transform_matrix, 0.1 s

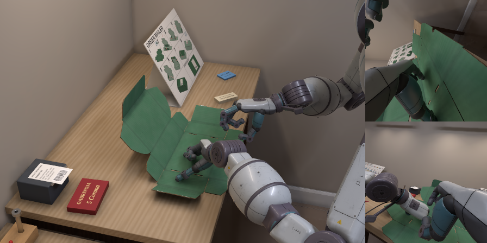R 497 40 131, 43 43 -80, 86 9 51, 21, tips 24 30 133, 25 89 135, 8 54 92. L 644 93 16, 76 4 -65, -7 100 -2, 77, tips 18 10 152, 21 -121 155, 8 -54 93. Base. Camera 327 1342 1028, 21 -81 -54, -97 -26 1
right matrix: -0.289 0.858 0.426 0.497 0.898 0.088 0.432 0.040 0.333 0.507 -0.795 0.131; gripper: 0.021; thumb: 0.024 0.030 0.133; index: 0.025 0.089 0.135; middle: 0.008 0.054 0.092
left matrix: -0.648 -0.069 0.758 0.644 -0.060 0.997 0.039 0.093 -0.759 -0.020 -0.651 0.016; gripper: 0.077; thumb: 0.018 0.010 0.152; index: 0.021 -0.121 0.155; middle: 0.008 -0.054 0.093
base: 0.000 0.000 0.000

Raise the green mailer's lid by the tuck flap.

right matrix: -0.227 0.924 0.308 0.497 0.935 0.119 0.334 0.056 0.272 0.364 -0.891 0.099; gripper: 0.024; thumb: 0.024 0.028 0.133; index: 0.025 0.090 0.135; middle: 0.009 0.054 0.092
left matrix: -0.826 -0.067 0.559 0.651 -0.056 0.998 0.038 0.095 -0.560 0.000 -0.828 0.002; gripper: 0.062; thumb: 0.027 0.006 0.153; index: 0.028 -0.110 0.158
